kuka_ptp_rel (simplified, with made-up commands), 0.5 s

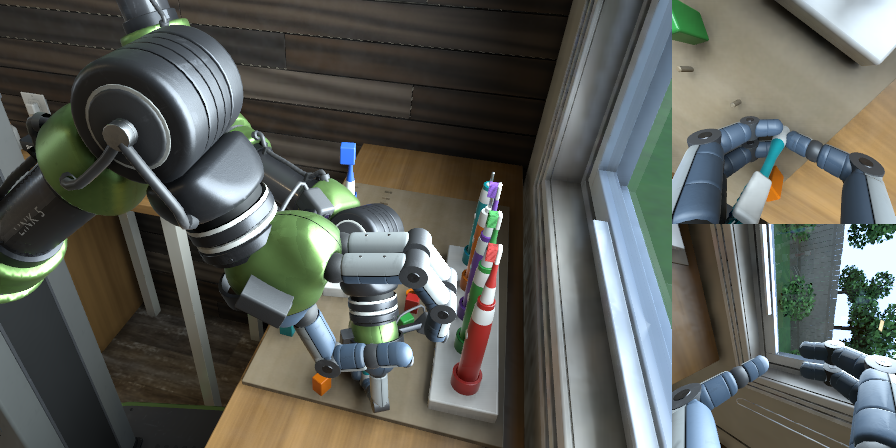R joints 10 -11 141 -1 -105 -3, 501 -300 341, 89 -15 -43, 43 -3 90, 29, tips 0 -24 129, 12 23 131, -12 23 131. L joints -36 15 66 22 -57 134, 470 -94 14, -4 13 -99, 28 -95 -14, 2, tips 0 9 128, 12 -10 131, -12 -9 130. Torso joints 763. Base. Camera 446 -545 623, -4 80 -60, 100 5 1

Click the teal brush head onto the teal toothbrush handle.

R: GRIP(29.7)
L: PTP_REL {A1 0.25, A2 -1.39, A3 7.79, A4 -1.26, A5 -6.04, A6 2.46}
L: GRIP(0.0)
L: SET_index({index_x 0.0, index_y 1.4, index_z -1.0})
